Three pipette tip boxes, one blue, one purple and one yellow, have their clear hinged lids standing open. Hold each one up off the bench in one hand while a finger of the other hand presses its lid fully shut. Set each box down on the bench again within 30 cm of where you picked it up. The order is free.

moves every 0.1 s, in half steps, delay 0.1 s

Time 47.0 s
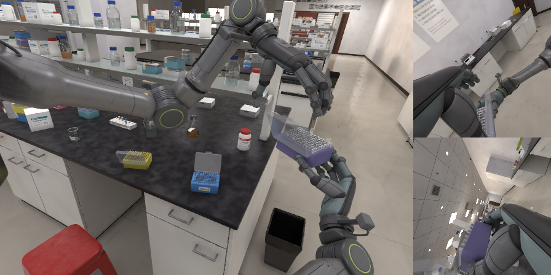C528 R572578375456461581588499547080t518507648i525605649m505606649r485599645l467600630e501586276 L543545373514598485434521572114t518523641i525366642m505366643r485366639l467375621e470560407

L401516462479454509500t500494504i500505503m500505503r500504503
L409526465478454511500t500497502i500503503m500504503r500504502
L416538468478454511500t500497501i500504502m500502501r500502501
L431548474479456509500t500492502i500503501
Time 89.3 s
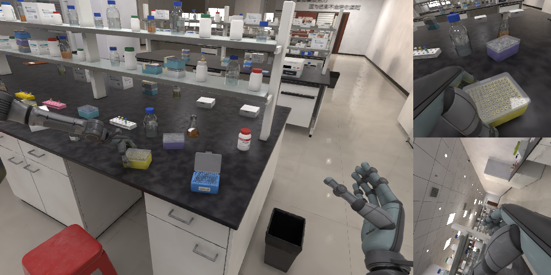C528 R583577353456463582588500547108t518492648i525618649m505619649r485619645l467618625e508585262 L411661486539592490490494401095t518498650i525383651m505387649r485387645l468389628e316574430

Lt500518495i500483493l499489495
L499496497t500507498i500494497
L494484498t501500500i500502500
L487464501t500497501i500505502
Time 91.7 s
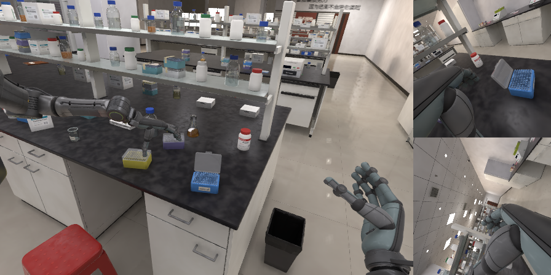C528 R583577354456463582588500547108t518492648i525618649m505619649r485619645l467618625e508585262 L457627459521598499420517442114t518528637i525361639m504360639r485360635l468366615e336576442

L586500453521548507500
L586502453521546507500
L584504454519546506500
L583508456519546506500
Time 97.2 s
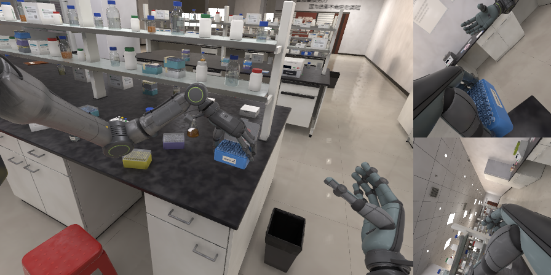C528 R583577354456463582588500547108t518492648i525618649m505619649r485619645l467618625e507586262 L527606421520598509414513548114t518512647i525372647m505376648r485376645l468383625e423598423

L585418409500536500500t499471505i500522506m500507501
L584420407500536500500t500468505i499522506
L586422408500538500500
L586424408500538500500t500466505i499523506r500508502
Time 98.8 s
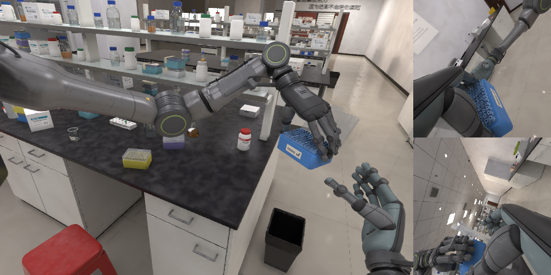C528 R584577353456463582588500547108t518492648i525618649m505619649r485619645l467618625e507586262 L566574381521598496456514589114t518511647i525371647m505376649r485376645l467383625e473562399

R474498537502500501500 L496496498501500498500t499465504i500526506m500510501
R461498564504498500500
R452498580
R451496583
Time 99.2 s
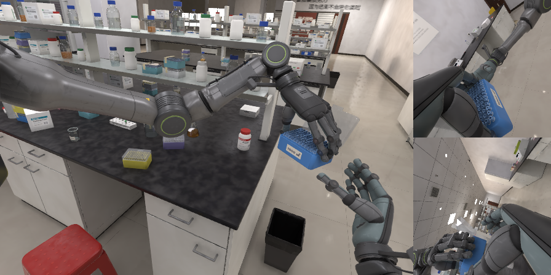C528 R580578359456461581588499547108t518492648i525618649m505619649r485619645l467618625e506586265 L566574381522598496456514589114t518511647i525372647m505376649r485376645l467382625e473562399

R452498575t499501500i500499500m500499500r500499500l500498501
R460498559t499505500i500495500m500495500r500496500l500496502
R468496545t500508500i500492500m500492500r500492500l500493503
R479496526t500510500i500490500m500490500r500490500l500492503
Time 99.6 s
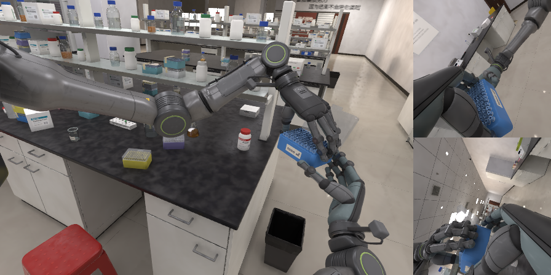C528 R574578372456461581588499548101t518496649i525615649m505615649r485617645l467615627e503586273 L566574382522598496456514589114t518511647i525372647m505376649r485376645l467382625e473562400

Rt500510500i500490500m500489500r500490500l500491503
Rt500509500i500496500m500495500r500491500
Rt500502500i500501500m500495500r500496500
Rt500510500i500494500m500497499r500496500l500498500 Lt498465504r501509502
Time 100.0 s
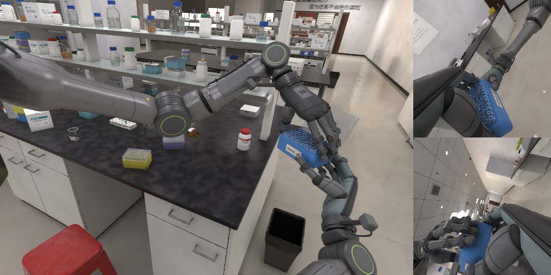C528 R572578374456461581588499548083t518505648i525606649m505606649r485604645l467605630e502586275 L566574382522598496456514589114t518511647i525372647m505376649r485376645l467382625e473562400

Rt501525499i500485500m500493499
Rt502538496i499480499m500490499
Rm500489499
Rt502538495i499478499m500486499r500497500l500498500
hold
Lt499483503i500513504m500505500r500505501l500499500
R494494498 Lt499500500i500501500m500501500r500501500l500500501
L497494497t500501500i500499500m500499500r500499500l500499500
hold
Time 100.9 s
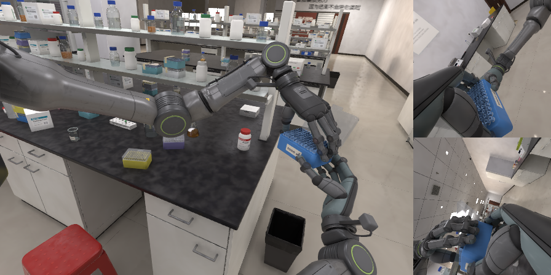C528 R572578374456461581588499548080t518508649i525605649m504606649r485599645l467601630e501586275 L566574382522598496456514589114t517513646i525371646m504376648r485376645l467381625e473562399

Lt500498501i500499499m500499500r500499499
Lt500498501m500498499r500498499l500498499
L497486497t501501500i500493496m500495497r500494497l500496498
L499466497t501506497i500493495m500491495r500491495l500492495
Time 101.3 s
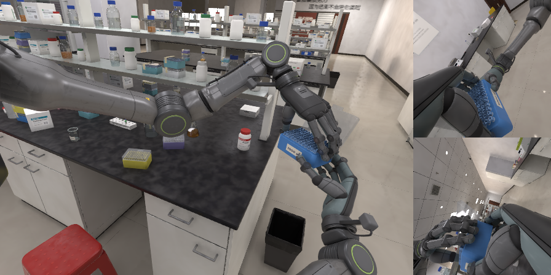C528 R572578374456461581588499548080t518508649i525605649m504606649r485599645l467601630e502586275 L566573382522598496456514589114t517517646i525370645m504374648r485374644l467381624e473562400

L502434501t501510493i500492494m500490494r500491494l500490493
L506404507t500511493i500496496m500494496r500493495l500492495
R493496495 L514386514497494501500t500503497i500499499m500498499r500497498
L523386523491486505500t502499500i500501501r501500500l499496497
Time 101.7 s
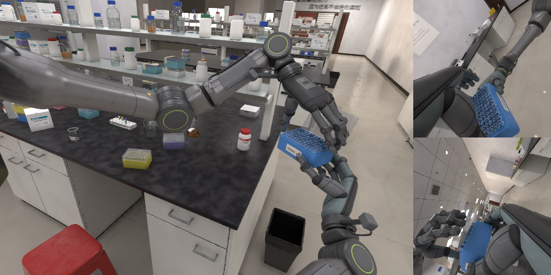C528 R572578375456461581588499548080t518508649i525605649m504606649r485599645l467601630e502586275 L567566382522597496456514589114t518526640i525361639m504364642r485364638l468373620e475557400

L532400528484474508500t501497501i500502502r500501501l499496497
L538422535478466511500t500499500i500503502
L540446538475460509500
L542466541474458511500
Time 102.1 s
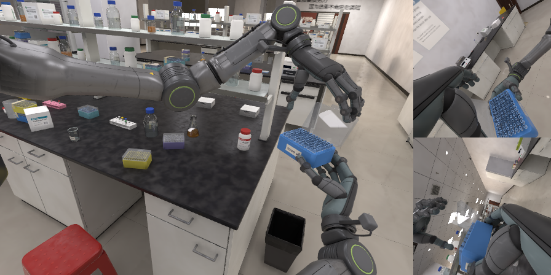C528 R572578375456461581588499548080t518508649i525605649m504606649r485599645l467601630e501586275 L571550386519598491446518583114t519524640i525363641m504364643r485363638l467367615e478541402

L543486542472458510500t499498502i500504503m500504503r500504502l500504503
L543500542472458510500t499494504i500507505m500508505r500507504l500507505
L538518539471458508500t500491506i500508505m500506503r500510506l500510507
L533534535471458508500t500491505i500507504m500507503r500504503l500505503
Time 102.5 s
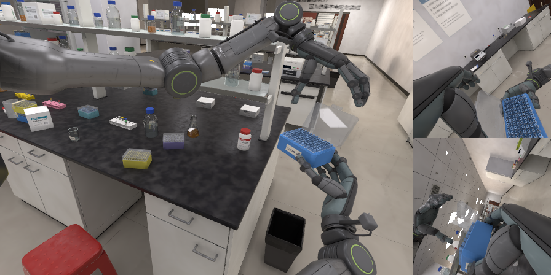C528 R572578375456461581588499548080t518508649i525605649m504606649r485599645l467601630e501586275 L578546393515597480428525565114t518522642i525367644m504367645r485367640l467370618e479533404

L525548530471458508500t500495503i500506503m500505503r500504503l500504502
L518556525471460508500t500495501m500501500r500502501
L508560516474464506500t500489503i500507502m500502500r500503501
L501560509476468505500t500500501i500499500m500501501
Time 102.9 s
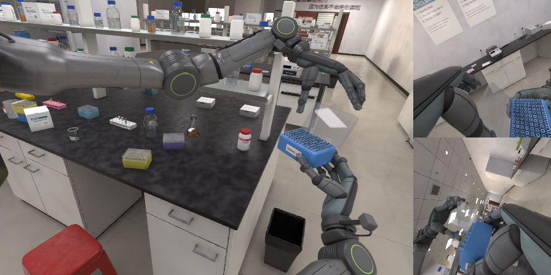C528 R572578375456461581588499548080t518508649i525605649m504606649r485599645l467601630e501586275 L584552398516593468415530543114t518513647i525376649m504374649r485373644l468380624e477536406

L488548497481476503500
L473524487488484502500m500501501l499496498
L456496475493492501500
L442472467
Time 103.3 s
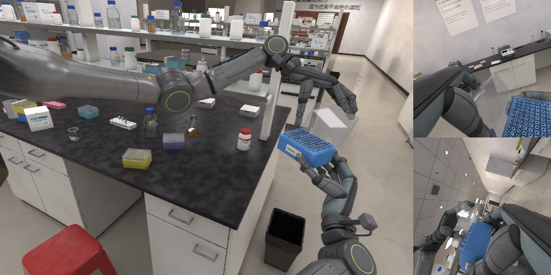C528 R572578375456461581588499548080t518508649i525605649m504606649r485599645l467601630e501586275 L583560398519590460409531526114t517512647i525378649m504375649r485375645l467380624e473549408

Rt501537494 L432458461
L425454456
L419462454
Rt502536495 L416474452
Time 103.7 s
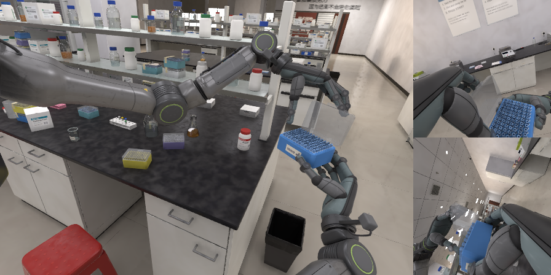C528 R572578375456461581588499548080t517508648i525605649m504606649r485599645l467601630e501586275 L574555393520589460408532524114t517513647i525377649m504375649r485375645l467377622e468559410

Rt502533496i500480499m501487498 L416490452
Rt501530497i500482499m501488499 L415510454
Rt501527498i500483500m501489499 L421530457
Rt501526498i500484499 L427548461
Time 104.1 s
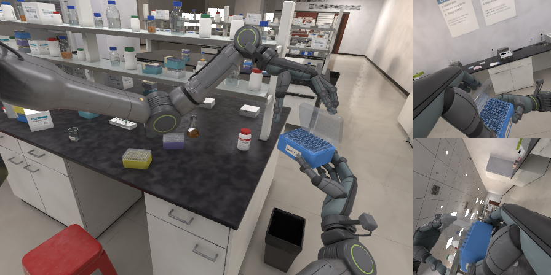C528 R572578375456461581588499548080t517508648i525605649m505606649r485599645l467601630e501586275 L562553386521589460408532524114t517513647i525377649m504375649r485375645l467377622e463568412

Rt502525498 L440556467
Rt502528498i499483500m500489499 L456558475
Rt503529498i499483500 L471552482
L481544488
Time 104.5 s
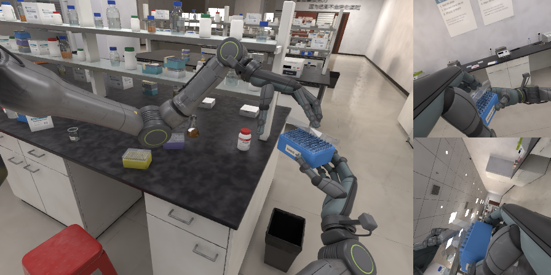C528 R572578375456461581588499548080t517507648i525605649m505606649r485599645l467601630e502586275 L552561381520589460408532524114t517513647i525377649m504375649r485375645l467377622e456579411

Rt503530497 L490532494
Rt503533497i500481499m500488499
Rt503534496i500480499 L497506497
L497502497
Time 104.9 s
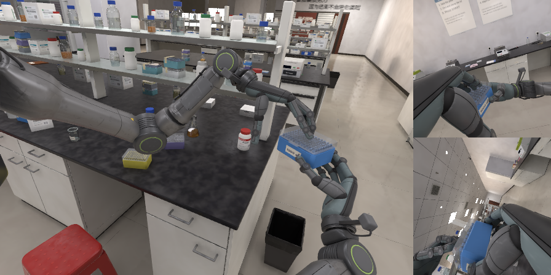C528 R572578375456461581588499548080t517507648i525605649m504606649r485599645l467601630e502586275 L549567380520589459408532524114t517513647i525377649m505375649r485374644l467377622e453584410

hold
hold
Rt505533497i499481499 L497504497m500501500
L499506497r500501501
hold
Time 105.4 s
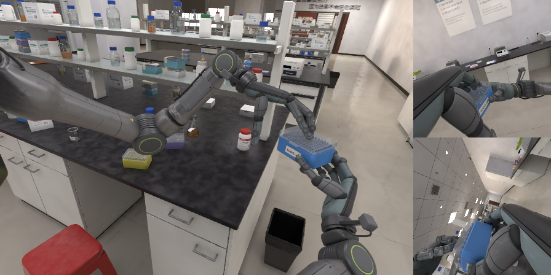C528 R572578374456461581588499548080t516508648i525605649m504606649r485599645l467601630e502586275 L549567380520589459408532524114t517513647i525377649m505375649r485374644l467377622e453585410

Lr500502501
L497504497
Lm500502500
Lr500503501
hold
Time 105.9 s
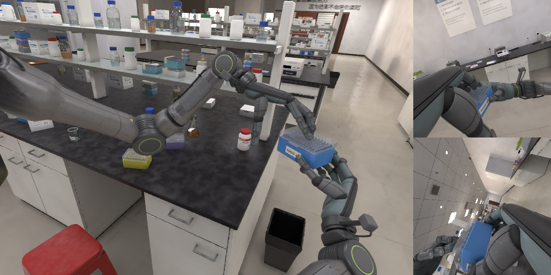C528 R572578374456461581588499548080t517508648i524605649m504606649r485599645l467601630e502586275 L549568380521589459409533524114t518513647i525377649m505375649r485374645l467377622e452585410

L499498497500498504500
L500486500498492506500m500502501
L501476503496482509500r500503501
L503470508495472513500r499503500
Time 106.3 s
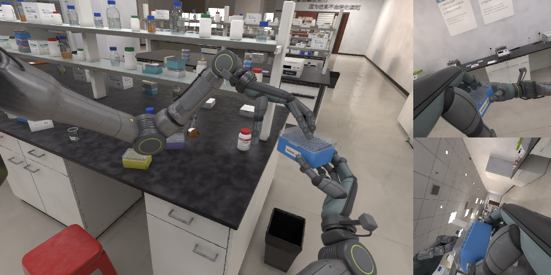C528 R572578375456461581588499548080t517508648i524605649m504606649r485599645l467601630e502586275 L550567380521589459408532522114t518513647i525377649m505376649r486375645l467377622e453585410

Rt503534496i500480499 L505466515493464517500
L509466519492460518500m500499500r499500500
L513466525491458518500r500498500
L516470528491456518500
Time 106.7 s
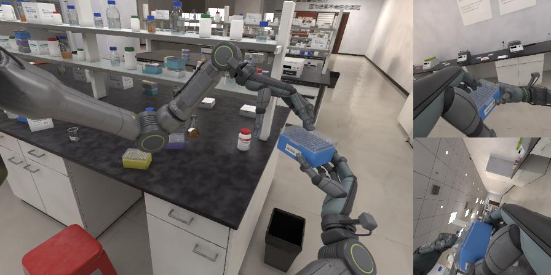C528 R572578375456461581588499548080t519508648i524605649m504606649r485599645l467601630e502586275 L551562383521589459403524503114t518513647i525377649m505376650r485376645l467377622e455582410

L519472532491454518500
L519476532492454518500
L522482531492454518500
L524488527493456517500
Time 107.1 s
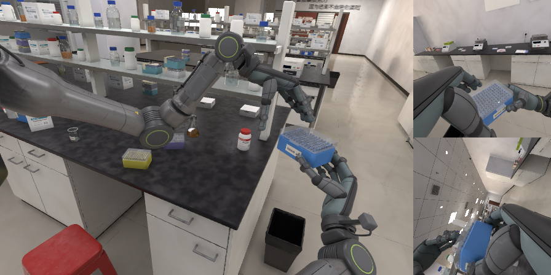C528 R572578375456461581588499548080t519508648i524605649m504606649r485599645l467601630e502586275 L554558388522589460404514477114t518513647i525377649m505376649r485375645l467377622e459578409

L528508520493458517500t500497501i500504501m500503500r500503500l500502501
L537534511494464515500t500496501i500504500m500505499r500504500l500504502
Rt501533496 L538558496496474509500t500496501m500504500r500504500l500503501
L537572485i500496499m500499500r500503500
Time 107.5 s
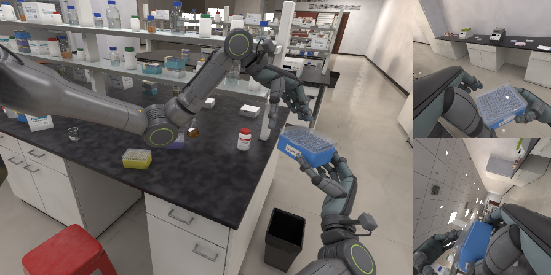C528 R572578375456461581588499548080t519508648i524605649m504606649r485599645l467601630e501586275 L559561392523589461410503456110t518510648i525385651m505380649r485379645l467380624e463575406

L528572475t500489502i500499499m500502500r500505500l500502501
L519562475502498501500t500499500i500494498m500502500r500500499l500495497
L511546479t500497500i500500499m500505500r500502500l500497499
Lt500497499i500503499m500507500r500504500l500500501
